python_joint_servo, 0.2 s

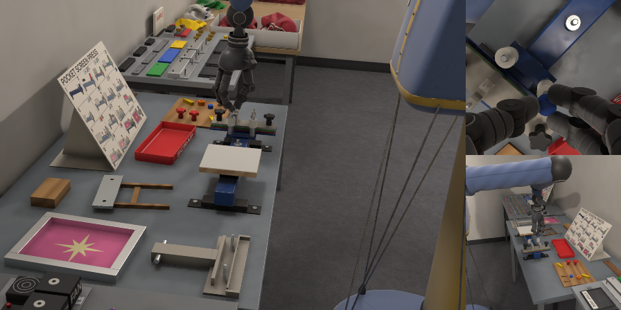R joints 101 22 -112 117 -71 0 144, 629 -20 165, 2 -1 -100, 78 63 1, 7, tips 0 -15 176, 15 13 178, -15 14 179. Torso joints 781. Base. Camera 476 1714 801, 8 -90 -42, -99 -11 5
arm.servo_j([1.760, 0.386, -1.952, 2.041, -1.231, -0.006, 2.519])
arm.gripper.move(0.007)
arm.move_thumb(0.000, -0.015, 0.176)
arm.move_index(0.015, 0.013, 0.178)
arm.move_middle(-0.015, 0.014, 0.179)
torso.move(0.781)
base.move(0.000, 0.000, 0.000)

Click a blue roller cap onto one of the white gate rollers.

arm.servo_j([1.758, 0.363, -1.966, 2.061, -1.243, -0.067, 2.560])
arm.gripper.move(0.000)
arm.move_thumb(0.000, -0.010, 0.174)
arm.move_index(0.015, 0.010, 0.176)
arm.move_middle(-0.015, 0.008, 0.177)
